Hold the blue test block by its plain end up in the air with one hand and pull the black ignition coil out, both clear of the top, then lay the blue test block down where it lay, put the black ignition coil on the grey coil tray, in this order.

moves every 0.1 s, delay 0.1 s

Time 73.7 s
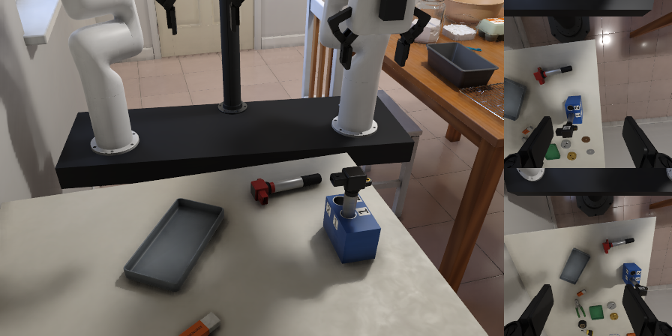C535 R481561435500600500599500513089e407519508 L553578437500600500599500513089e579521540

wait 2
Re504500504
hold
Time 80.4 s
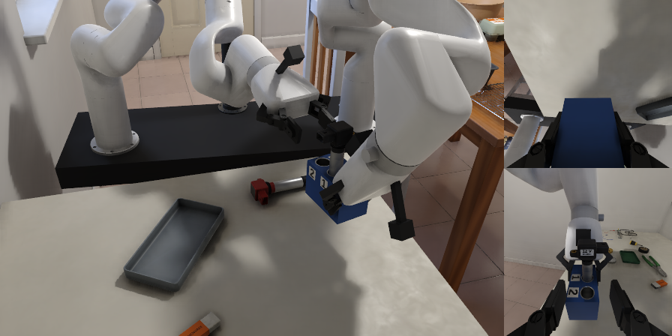C535 R527599418544517412411500455060e463558543 L540621398479587544410500456060e558545473

L501497499
hold
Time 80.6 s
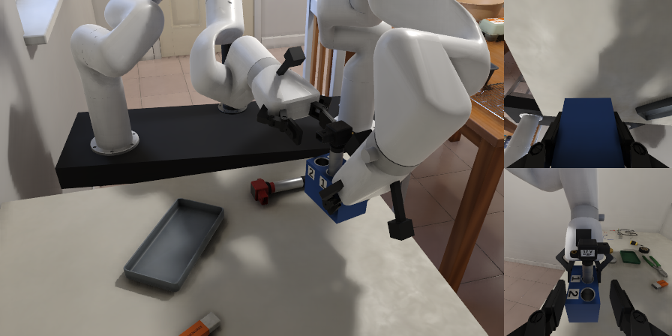C535 R527599418544517412411500455060e463558543 L540621398478587544411500455060e558545473

R500500498
R502501495
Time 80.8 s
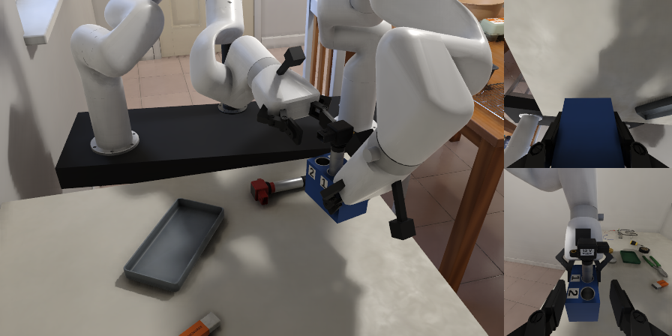C535 R527599418544517412411500455060e463558543 L540621398478587544411500455060e558545473

R506502488500501499500
R510504481
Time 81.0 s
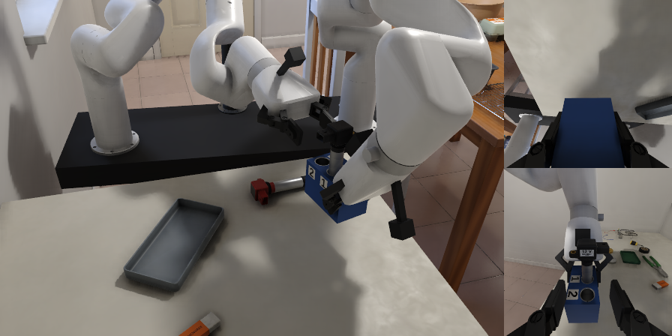C535 R528600417544517412411500455060e463558542 L540621398478587544411500455060e558545473

R512506476499502500500
R512505475
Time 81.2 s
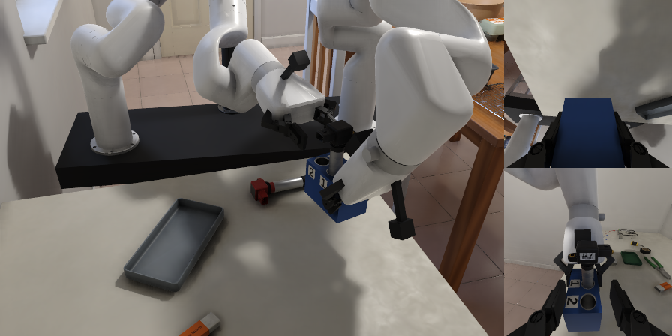C535 R530600413544517412410501456060e466559539 L540621398478587544411500455060e558545473

R513506480499501500500
R507503484
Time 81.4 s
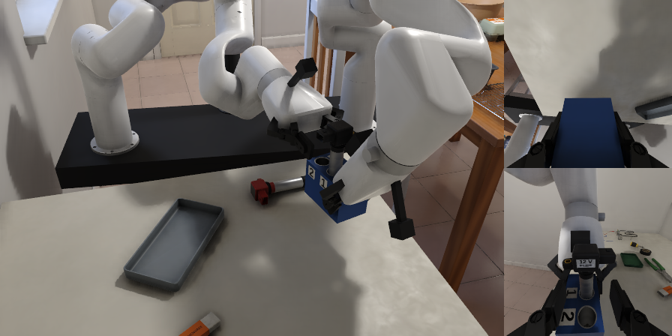C535 R532602408542516411410500457060e470563535 L540621398478587544411500455060e558545473

R505503493
hold
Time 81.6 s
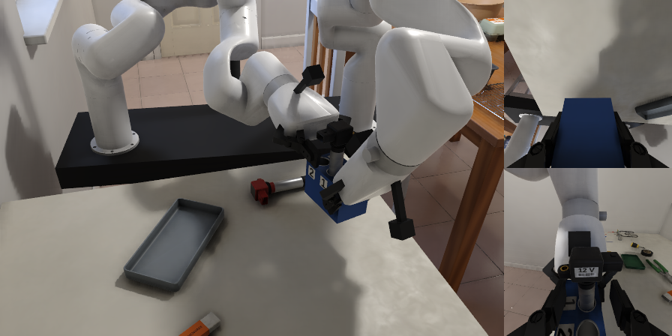C535 R534603404541516410409500458060e472565533 L540621398478587544411500455060e558545473

hold
hold
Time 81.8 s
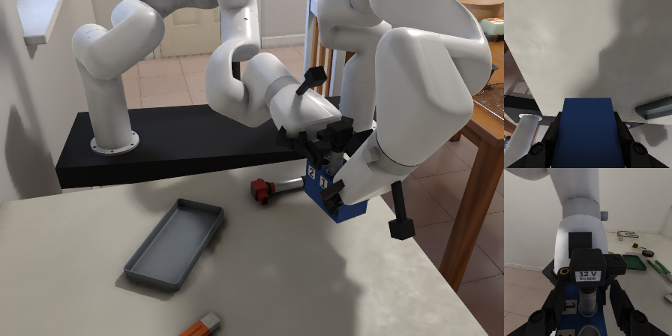C535 R535603403542516410409500458060e472565532 L540621398478587544411500455060e558545473

R499500500500500500460
R500500500500500500460
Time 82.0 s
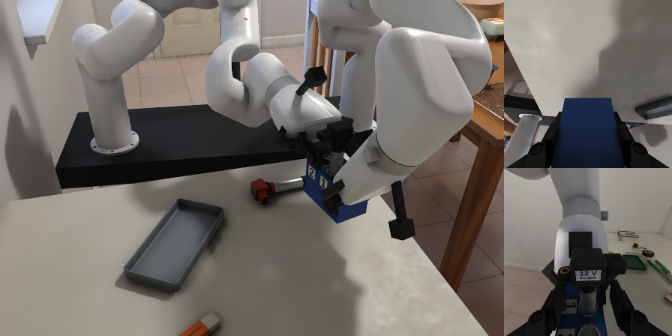C535 R535603403542516410409500458060e472565532 L540621398478587544411500455060e558545473

R500500500500500500460
R500500500500500500460
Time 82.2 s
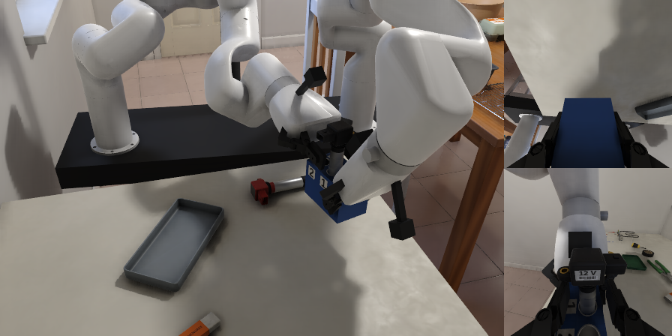C535 R535603403542516410409500458042e472565532 L540621398478587544411500455060e558545473

R499500500500500500467
hold
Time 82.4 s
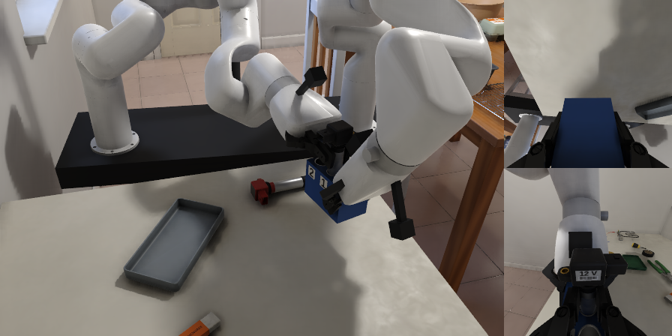C535 R535603403542516410409500458021e472565532 L540621398478587544411500455060e558545473

R500499500
R500497500
R500493500
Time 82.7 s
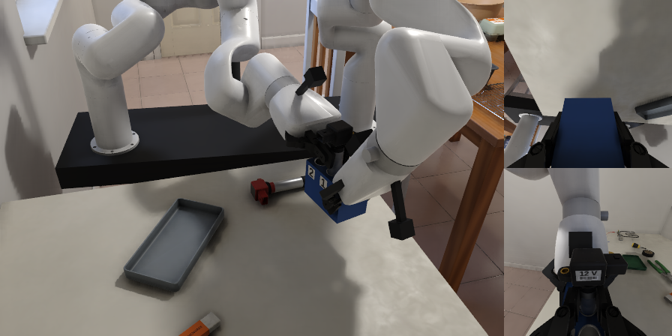C535 R535603403542516410409500458021e472565532 L540621398478587544411500455060e558545473

R500488500
R500483500
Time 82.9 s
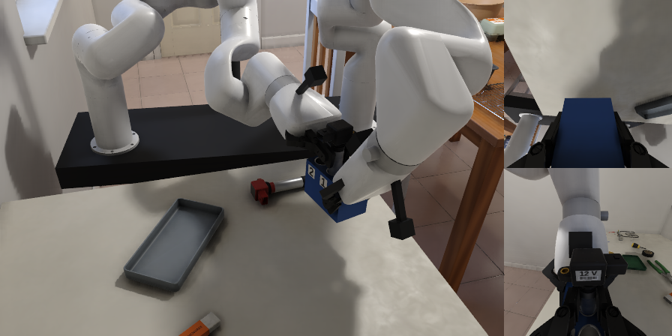C535 R535602403542516410409500458021e472565532 L540620398477587545411500455060e558545473

R500477501
R500470501
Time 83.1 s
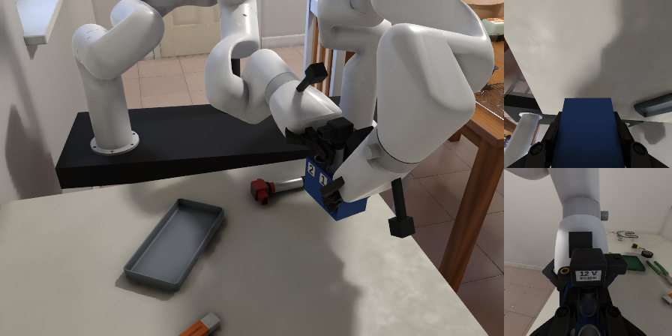C535 R534601403541517410409499458021e472563532 L539619398477586545411499455060e558545473

R501462501
R500454500
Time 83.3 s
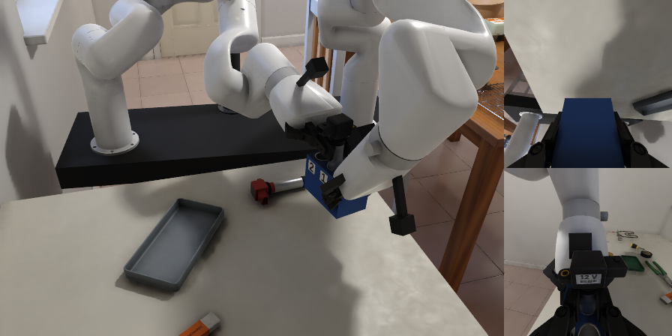C535 R534598404541518411409498458021e470561532 L539618397476586545410498455059e559545473

R501451501
R498475500 L499503502501500500500
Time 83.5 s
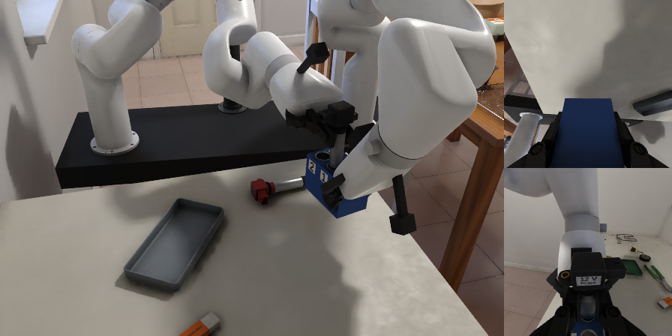C535 R535588404542515411410500457021e468557533 L540620397477587544411500455060e558546473

R501489503
R500489500
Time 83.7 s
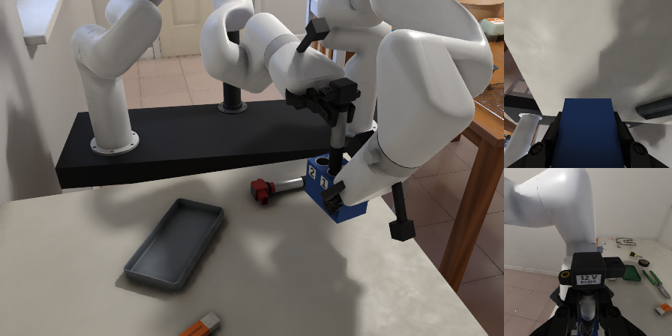C535 R535582404542515411409500458021e465553534 L539620398477587544411500455060e558545473

R499497499
R501503501 L500499500
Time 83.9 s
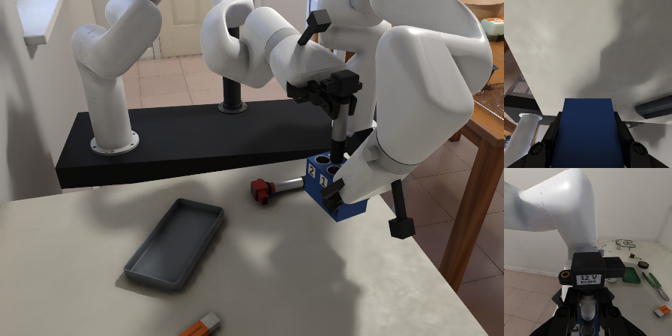C535 R534580404541516410409500458021e464553534 L540621398478587545411500455060e558545473

hold
hold
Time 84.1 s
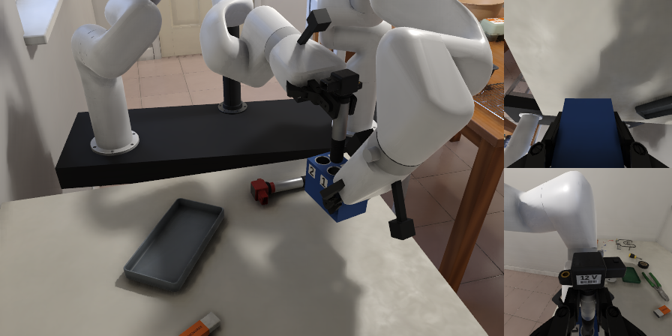C535 R534581404542516410409500458021e465553534 L540621398477587545411500455060e558545473

hold
R495502499504500499500 L502501498500503500500
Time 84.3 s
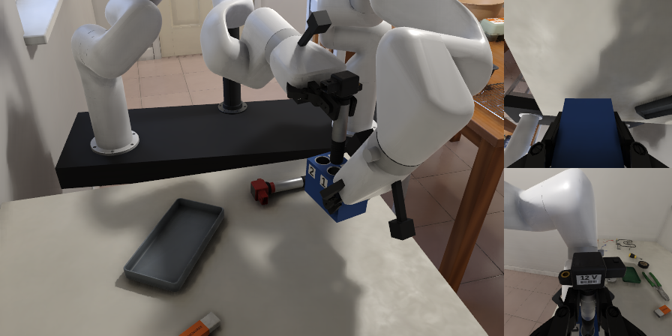C535 R534581404542516410409500458021e465553534 L540621398477587545411500455060e558545473

R488506497509501499500 L504505495500506500500
R476511493517502499500 L507511490501510500500
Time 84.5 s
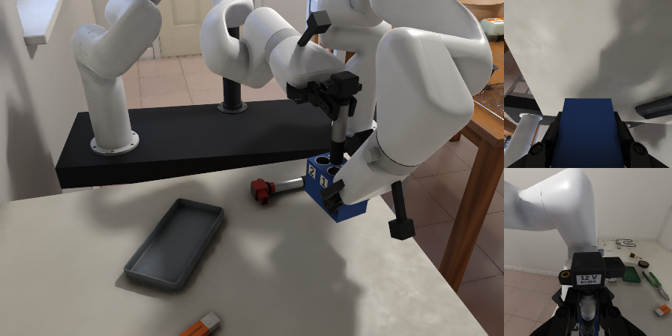C535 R533581404541519411409502458021e462549533 L540621397479587545409500458060e558547472

R468516492524502499500 L509516487501513500500
R456520489531505499500 L510520486501514500500
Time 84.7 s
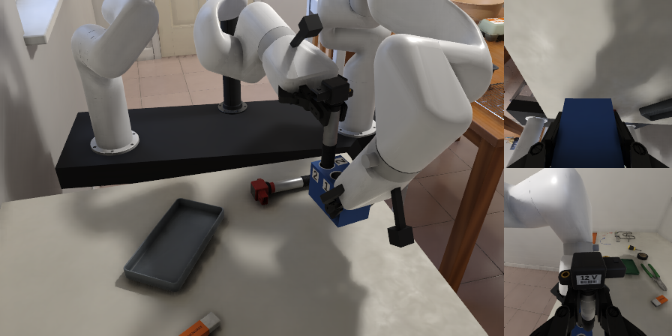C535 R528584402540530413409508460021e454539528 L542624395483587547406500465060e558552468

R452524490535506499500 L509523488501512500500
R451526490537508500500 L506523492501508500500
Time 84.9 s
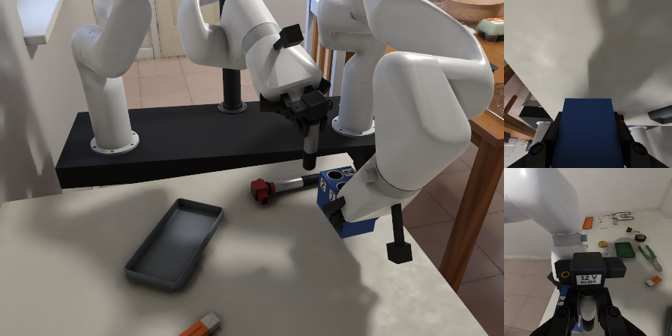C535 R521587400538544418408515465021e449534524 L543627393486587548404500473060e558555466

R449528490537510502500e465480473 L503521496500505500500
R450525490536511503500e478489475 L501515499
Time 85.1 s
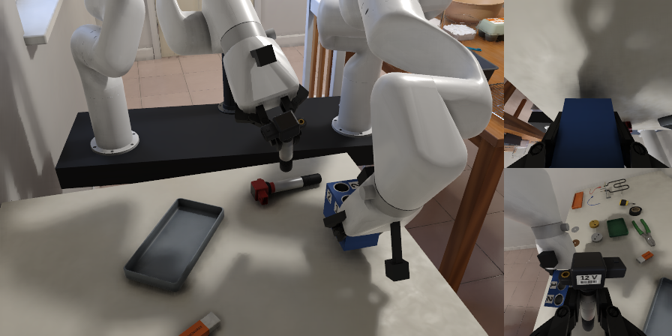C535 R508594397533568434406525478021e434524515 L545634391490586549402500480060e558561462

R450524491536512504500 L500511500
R448522489535514506500 L501506500
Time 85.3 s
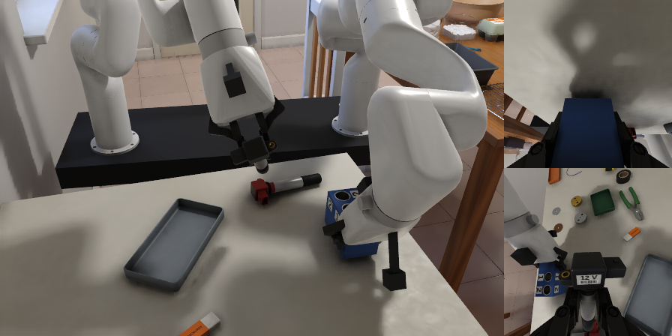C535 R500599396528580447404526489021e433523512 L545636390491587549402500481060e558562462

R448520490533515507500 L500504500500500500529
R451521491532514509500
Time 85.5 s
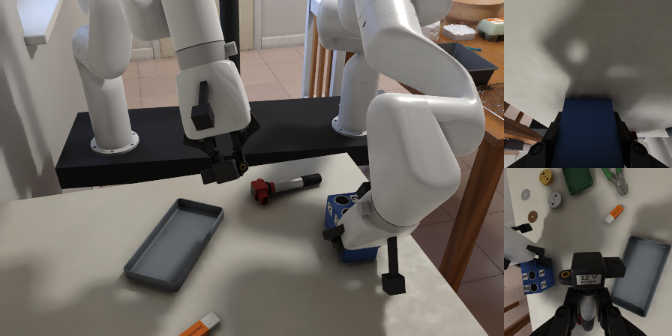C535 R487605393518594472403522509021e433524502 L545638390491587549402500481060e558562462

R455524492530514509500
R463531494525512508500
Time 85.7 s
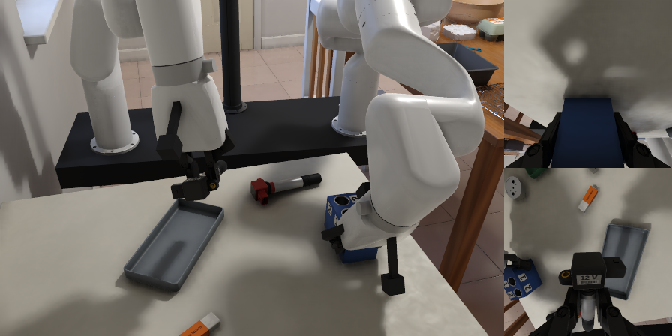C535 R479608392512598486403515519021e437526499 L545638390491587548402500481071e558562462

R471535496518509507500
R484535497510504505500
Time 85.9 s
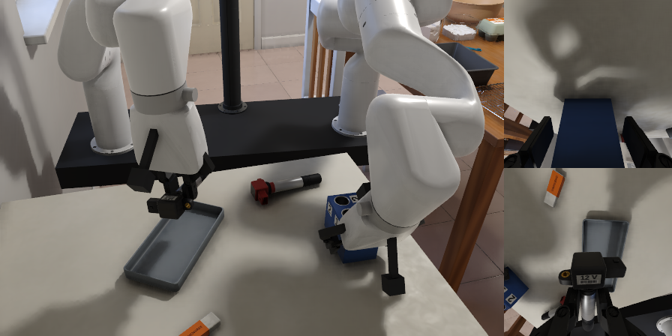C535 R471614390506600505405504530021e445531490 L545639390491587549402500481089e558562462

R492532498504502502500 L500501501
R498524499
